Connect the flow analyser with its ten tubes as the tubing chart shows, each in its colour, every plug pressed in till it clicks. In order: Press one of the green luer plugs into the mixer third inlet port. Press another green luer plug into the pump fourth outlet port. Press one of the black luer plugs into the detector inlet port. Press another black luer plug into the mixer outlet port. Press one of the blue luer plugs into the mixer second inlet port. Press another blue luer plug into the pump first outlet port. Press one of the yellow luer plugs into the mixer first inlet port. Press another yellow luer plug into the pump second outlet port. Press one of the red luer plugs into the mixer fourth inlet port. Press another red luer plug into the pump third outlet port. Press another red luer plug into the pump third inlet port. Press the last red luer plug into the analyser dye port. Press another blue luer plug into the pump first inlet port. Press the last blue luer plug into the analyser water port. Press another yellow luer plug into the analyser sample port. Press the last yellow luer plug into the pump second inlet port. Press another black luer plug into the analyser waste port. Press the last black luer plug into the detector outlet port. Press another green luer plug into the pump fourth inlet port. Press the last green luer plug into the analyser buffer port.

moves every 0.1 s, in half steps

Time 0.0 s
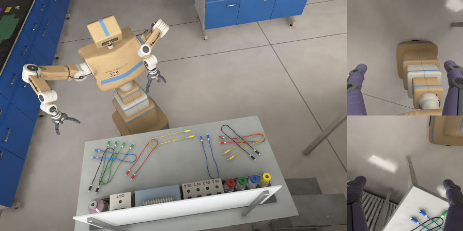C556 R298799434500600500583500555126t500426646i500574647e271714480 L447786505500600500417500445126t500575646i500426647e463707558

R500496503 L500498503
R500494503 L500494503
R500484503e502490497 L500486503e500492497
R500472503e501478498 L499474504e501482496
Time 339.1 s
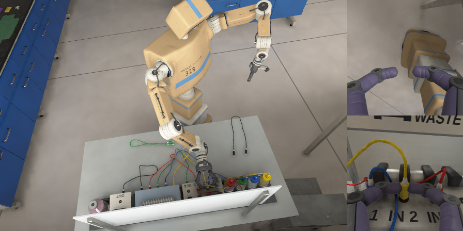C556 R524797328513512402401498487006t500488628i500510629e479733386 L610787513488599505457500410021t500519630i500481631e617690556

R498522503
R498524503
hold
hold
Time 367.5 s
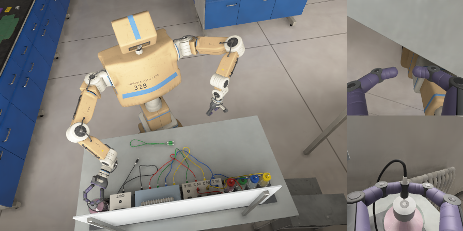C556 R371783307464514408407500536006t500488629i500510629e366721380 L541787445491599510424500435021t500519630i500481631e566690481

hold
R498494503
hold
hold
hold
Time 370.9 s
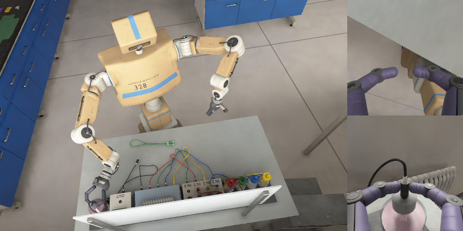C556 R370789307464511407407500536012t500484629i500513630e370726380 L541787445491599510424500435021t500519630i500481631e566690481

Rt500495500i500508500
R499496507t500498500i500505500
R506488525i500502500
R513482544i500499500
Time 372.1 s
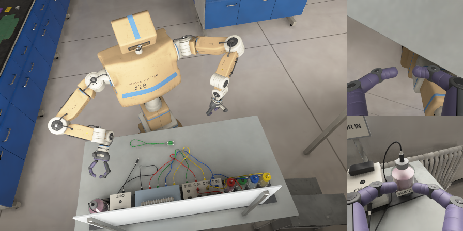C556 R376783343487540409402510519022t500480630i500519630e333727396 L541787445491599510424500435021t500519630i500481631e565690481

R562544570561476475500e504458485
R555542559560484479500e505458484
R558542559565490483500e512472484
R564548564574492485500e526484477
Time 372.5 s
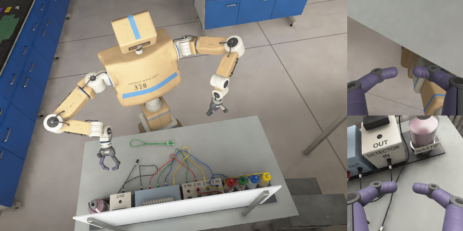C556 R389794357507575435403520513022t500480630i500519630e334721393 L541787445491599510424500435021t500519630i500481631e565690481

R568550565580498490500
R570552566578504496500
R573552569573510502500
R573554571567512505500e605518458
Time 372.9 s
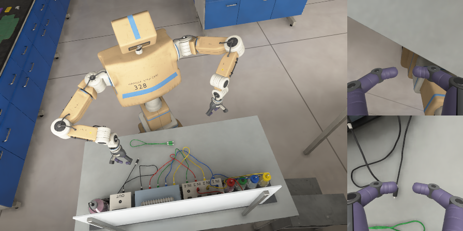C556 R404807372509598484404513525022t500480630i500519630e348722385 L541787445491599510424500435021t500519630i500481631e565690481

R565548562553512507500e597508468
R551536548535508505500e577510480
R531522532519504502500
hold
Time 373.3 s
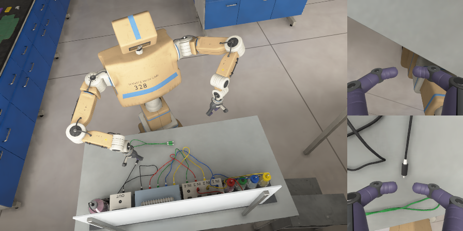C556 R415816383505599512406500533022t500480630i500519630e364724381 L541787445491599510424500435021t500519630i500481631e566690481

hold
hold
hold
R500498503
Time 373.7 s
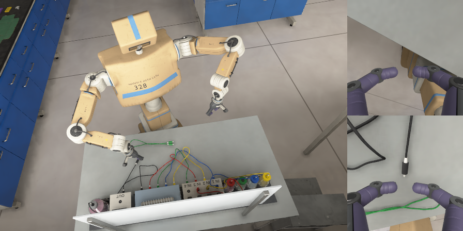C556 R415816383505599513406500533022t500480630i500519630e364724381 L541787445491599510424500435021t500519630i500481631e566690481

R499504502500502500500
R497524495500504500500
R495544491500504500500
R496544492
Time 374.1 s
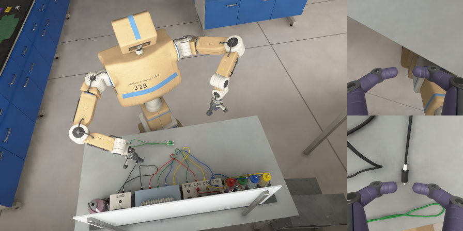C556 R415823382505599514406500535022t500480630i500519630e365727381 L541787445491599510424500435021t500519630i500481631e566690481

R497536495498502499500
R498532499
R499526502
R499512502
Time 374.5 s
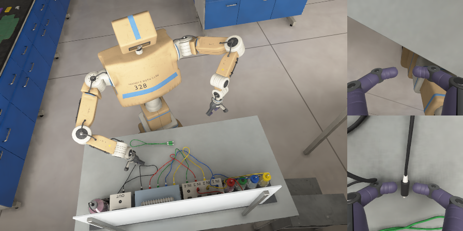C556 R415830381505599513407500536022t500480630i500519630e366732382 L541787445491599510424500435021t500519630i500481631e566690481

R499502502
hold
hold
Rt500505500i500495500
hold
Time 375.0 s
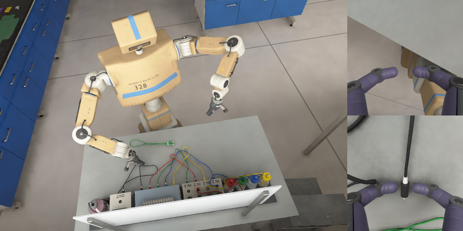C556 R415830381505599513407500536018t500482630i500517630e366732382 L541787445491599510424500435021t500519630i500481631e566690481

hold
Rt500503500i500495500
Ri500495500
Rt500503500
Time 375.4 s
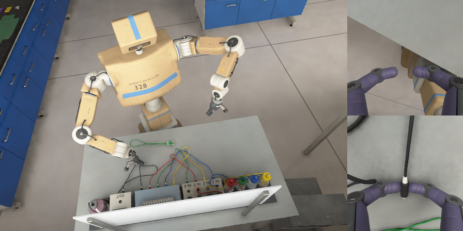C556 R415830381505599513407500536010t500486630i500512631e366732382 L541787445491599510424500435021t500519630i500481631e566690481

Rt500503498i500494496
Rt500510493i500483488
Rt500517487i500474478
Rt500517487i500473479
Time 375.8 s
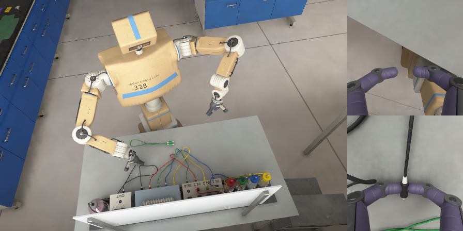C556 R415830381505599513407500536006t500488628i500511629e366732382 L541787445491599510424500435021t500519630i500481631e565690481

Rt500518488i500472479
hold
hold
Ri500472478
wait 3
R499498502
hold
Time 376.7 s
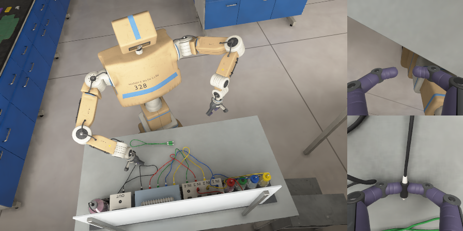C556 R415830381505599513407501536006t500488629i500510630e366732382 L541787445491599510424500435021t500519630i500481631e566690481

hold
R499468502
R498436499497498500500
R495406491479490494500
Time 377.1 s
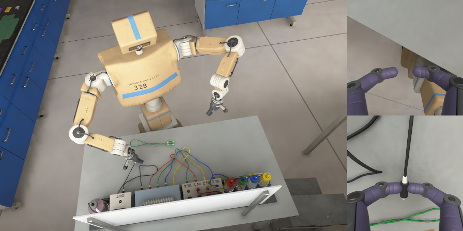C556 R415821381506599510406502534006t500488629i500510630e364728381 L541787445491599510424500435021t500519630i500481631e566690481

R489390481459482488500
R485394465443476485500
R480412448434474486500
R477430436428478491500
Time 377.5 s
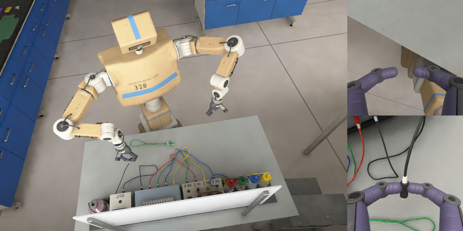C556 R411800370518593469403523512006t500488629i500510630e350718384 L541787445491599510424500435021t500519630i500481631e566690481

R478448431427484495500
R484464446443492498500
R486478466462498500500
R490486474470502502500
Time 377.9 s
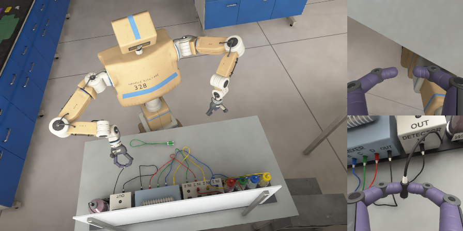C556 R408793359522576438403526498006t500488629i500510630e343720387 L541787445491599510424500435021t500519630i500481631e565690481

R493486477472502503500e499506502
R495486478473500504500e489506507
R495484478475500503500e476498514
R495484478475504503500e497472498
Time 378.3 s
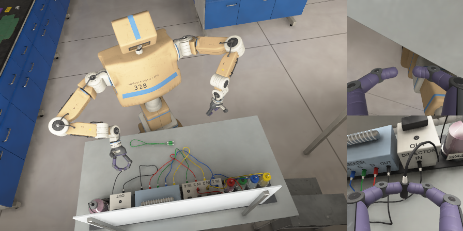C556 R407791353519563425403522494006t500488628i500510630e340721389 L541787445491599510424500435021t500519630i500481631e565690481

R493484477476506504500e541442471
R491480473477508507500e572434458
R489478468475506508500e578454463
R490484471477506507500e561484475
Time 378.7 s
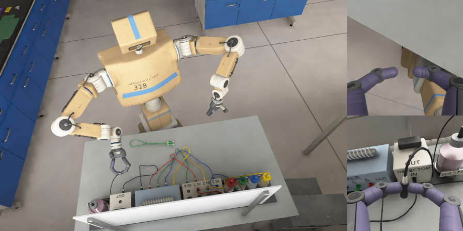C556 R405787346513550414402517495006t500488628i500510630e352709382 L541787445491599510424500435021t500519630i500481631e565690481

R491486473477508507500e538508487
R489486456470514512500e521542493
R489484427459524519500e527572496
R492492407458530520500
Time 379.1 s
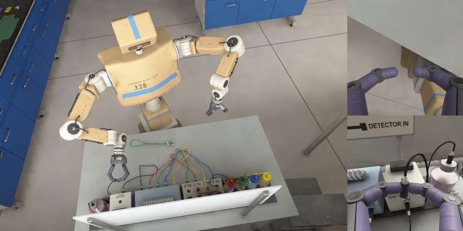C556 R403784332496527404400506506006t500488628i500510630e359716380 L541787445491599510424500435021t500519630i500481631e565690481

R502504404467528519500
R508514417479518514500
R507520434
R506526454
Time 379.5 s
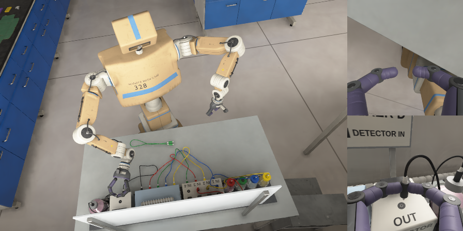C556 R404787315483513402401500517006t500488628i500510630e371726380 L541787445491599510424500435021t500519630i500481631e566690481

R504534475
R502530491
R501512498
hold
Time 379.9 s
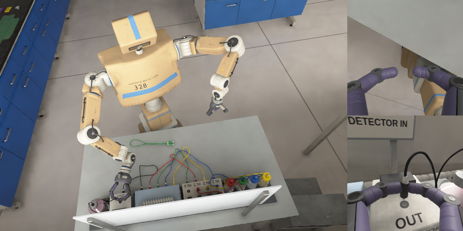C556 R404792313484514402401500517006t500488629i500510630e376729380 L541787445491599510424500435021t500519630i500481631e566690481

hold
hold
hold
hold
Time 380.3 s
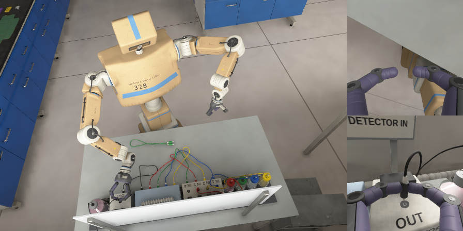C556 R404792313484514402401500516006t500488629i500510630e376729380 L541787445491599510424500435021t500519630i500481631e566690481

hold
hold
hold
hold
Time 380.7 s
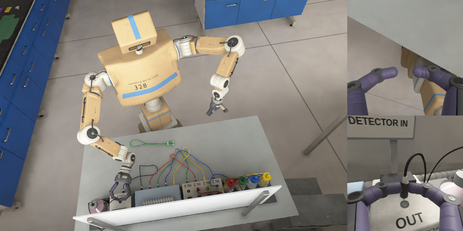C556 R404792313484514402401500516006t500488629i500510630e376729380 L541787445491599510424500435021t500519630i500481631e566690481

hold
hold
Ri500472476
hold
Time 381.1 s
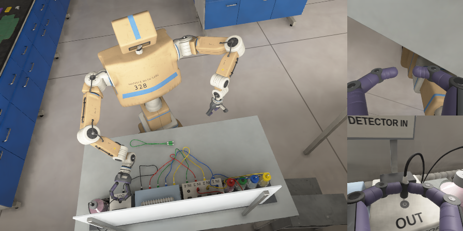C556 R404792313484514402401500516006t500488629i500510630e376729380 L541787445491599510424500435021t500519630i500481631e566690481

hold
hold
hold
hold
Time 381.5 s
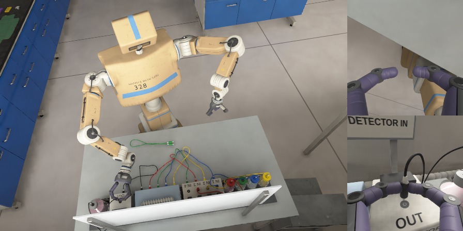C556 R404792313484514402401500516006t500488629i500510630e376729380 L541787445491599510424500435021t500519630i500481631e566690481

hold
hold
hold
hold
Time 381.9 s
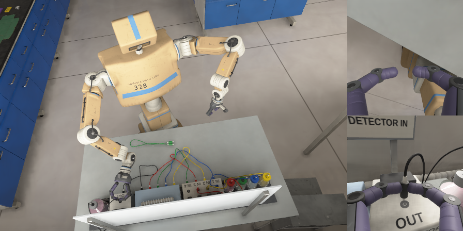C556 R404792313484514402401500516006t500488629i500510630e376729380 L541787445491599510424500435021t500519630i500481631e566690481

hold
hold
R496504502490500503500
R493510502481500505500
R498510503
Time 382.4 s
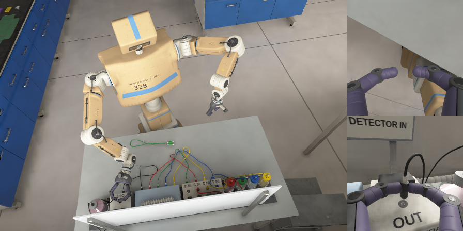C556 R404794313484506402401499516006t500488629i500510630e379732381 L541787445491599510424500435021t500519630i500481631e566690481

R500508503
R500506503
R498506503
R498506503
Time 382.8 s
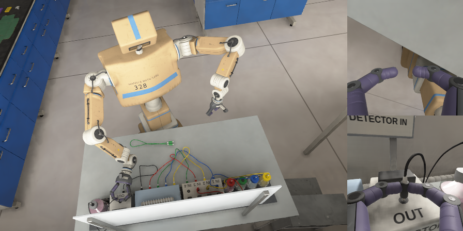C556 R404796313484505402401499516006t500488629i500510630e381734382 L541787445491599510424500435021t500519630i500481631e566690481

R499508502
R499512502
R499516504500500500500
R499520504
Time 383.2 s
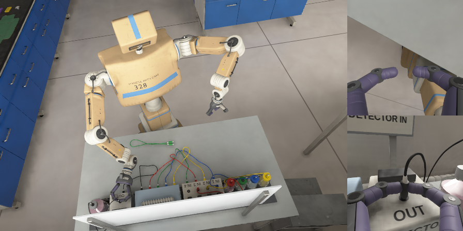C556 R404798313483504402401499517006t500488629i500510630e382736383 L541787445491599510424500435021t500519630i500481631e565690481

R498524503
hold
Ri500472477
R498510503
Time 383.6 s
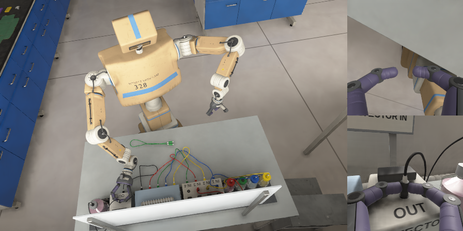C556 R404799312483504402401499517006t500488628i500510630e383737384 L541787445491599510424500435021t500519630i500481631e565690481

R498504503
hold
hold
hold
R498498503
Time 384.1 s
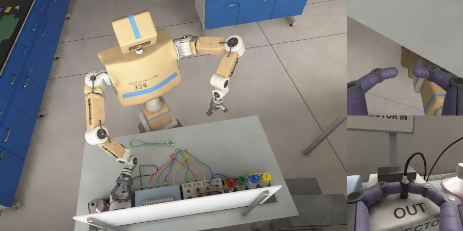C556 R404799312483505402401499517006t500488629i500510630e382737383 L541787445491599510424500435021t500519630i500481631e565690481

R498494503
R498492503
hold
hold
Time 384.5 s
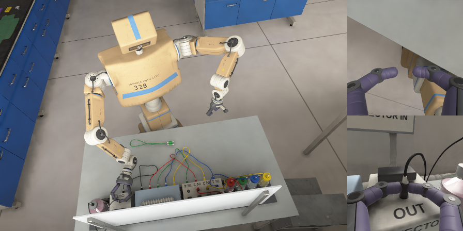C556 R404798312484506402401499516006t500488629i500510630e382736383 L541787444491599510424500435021t500519630i500481631e566690481

R499496504t500514491i500478484
R499500504t500505497i500491495
Rt500499500i500501500
R499500502t500497500i500503500
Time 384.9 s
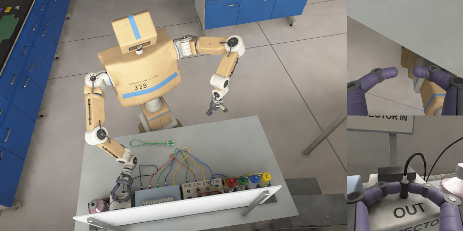C556 R404798313483505402401499517008t500487629i500511630e382736383 L541787445491599510424500435021t500519630i500481631e566690482

Rt500495500i500505500
Rt500493500i500508500
hold
R499496507t500498501
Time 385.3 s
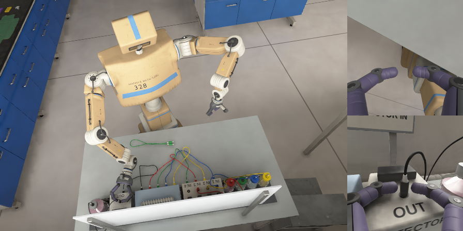C556 R404799313483505402401499517021t500480629i500518630e382737383 L541787445491599510424500435021t500519630i500481631e566690481

R503488525i500501500
R506482543
R505480555
R501480560501500498500
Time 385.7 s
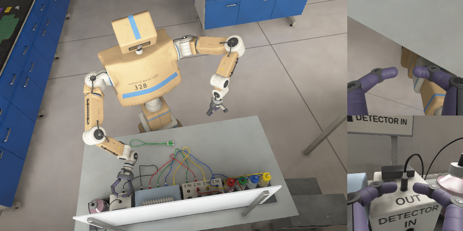C556 R405796321484506402401499516023t500480630i500519630e379735382 L541787445491599510424500435021t500519630i500481631e566690481

R495476570507500488500
R490472579516498474500
R492476578528498456500e430462495
R498486570536498442500
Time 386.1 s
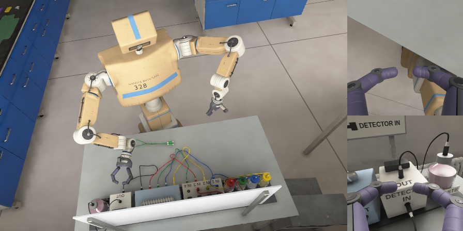C556 R404792336487521403403515516022t500480630i500519630e367730381 L541787445491599510424500435021t500519630i500481631e566690481

R511492573537498435500
R523496577534496435500e443480511
R540498578532490441500e467480507
R549502570530486450500e494476498
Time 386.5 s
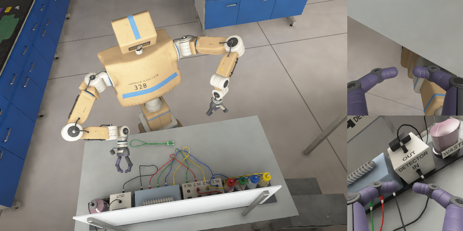C556 R409792353508547412418553521022t500480630i500519630e355724383 L541787445491599510424500435021t500519630i500481631e565690481

R538504546525490469500e497482498
R521502522521494483500e481492505
R513502510516496490500e474502510
R514502508515496491500e469514516
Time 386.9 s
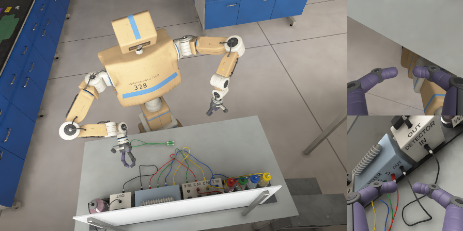C556 R416793359521558421426562526022t500480630i500519630e353722383 L541787445491599510424500435021t500519630i500481631e565690481

R518500509515496491500e453536529
R518498509515496491500e450554537
R518496507515494491500e462566541
R515494504513496493500e485568534
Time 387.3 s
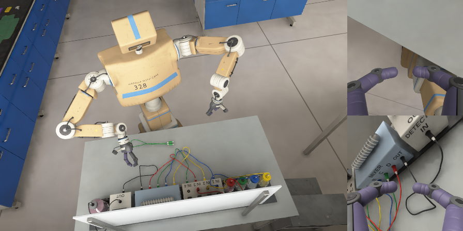C556 R420794361527565429429563531022t500480630i500519630e343733391 L541787445491599510424500435021t500519630i500481631e565690481

R504496501515500494500e510562523
R498496499517504495500e525536504
R497498498518506497500
R500498500518506497500
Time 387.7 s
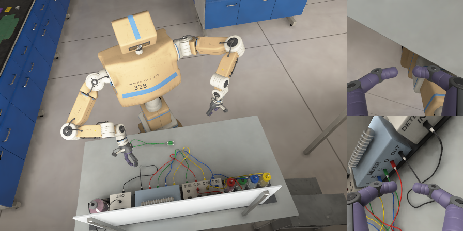C556 R420794361529573438432562540022t500480630i500519630e346741393 L541787445491599510424500435021t500519630i500481631e565690481

R502498501518506497500e518478481
R502498507527508496500e522464476
R501500521544518497500e529450464
R499500540559528496500e530438462
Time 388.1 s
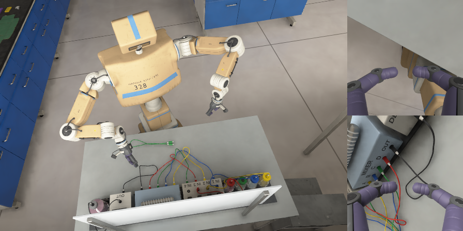C556 R420796363527584453438553558022t500480630i500519630e350734388 L541787445491599510424500435021t500519630i500481631e565690481

R500500561565534498500e532436467
R506504576564542500500e537440470
R514506582557550502500e547448473
R524508583547554505500e556454475
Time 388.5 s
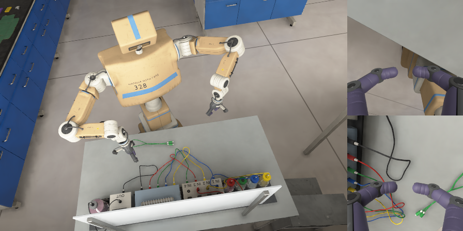C556 R421797379519597487463520591022t500480630i500519630e357721382 L541787445491599510424500435021t500519630i500481631e565690481

R531512576537556509500e572462478
R537514573527554511500e583468482
R540516578518550512500e601472489
R541516584508544509500e605482497
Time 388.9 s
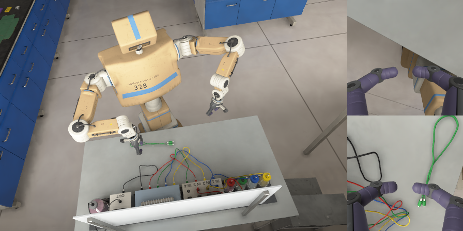C556 R428801395510600501501499600022t500480630i500519630e375714378 L541787445491599510424500435021t500519630i500481631e565690481

R543518591500536503500e609486505
R541518589495526496500e602498513
R534516579495516491500
R523510557497508490500
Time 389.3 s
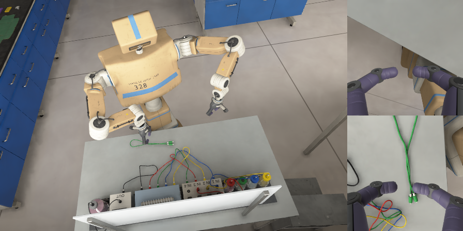C556 R437805413511599497521501598022t500480630i500519630e397714381 L541787445491599510424500435021t500519630i500481631e565690481

R510504529
hold
R496498502501500498500
hold
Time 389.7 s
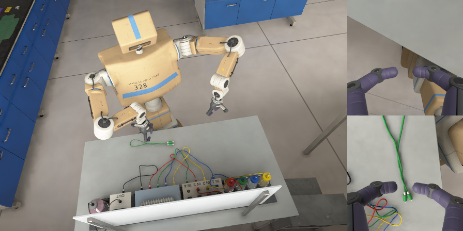C556 R439806417513599497523500597022t500480630i500519630e400716381 L541787445491599510424500435021t500519630i500481631e565690481

hold
B500500502
B502499512
B504498528
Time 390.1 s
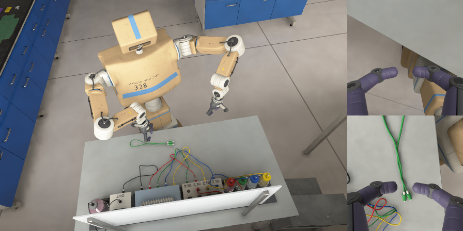C556 R440806417513599497521500598022t500480630i500519630e401716380 L542787446491599510425500434021t500519630i500481631e566690483

B506497542
B508496555
B509496563
B510496570
